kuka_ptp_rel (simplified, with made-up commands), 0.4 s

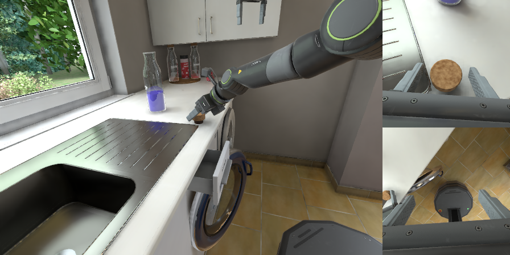R joints 58 -20 60 -5 -115 26, 598 47 1167, 0 0 -100, 0 -100 0, 110. L joints -7 11 77 -18 -25 -142, 474 385 850, 71 27 -65, 35 -94 0, 79. Torso joints 945. Camera -103 665 1089, 84 -36 -41, -42 -90 -7

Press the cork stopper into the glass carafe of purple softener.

L: PTP_REL {A1 0.01, A2 0.07, A3 -0.04, A4 0.26, A5 -0.03, A6 -0.15}
L: GRIP(30.5)
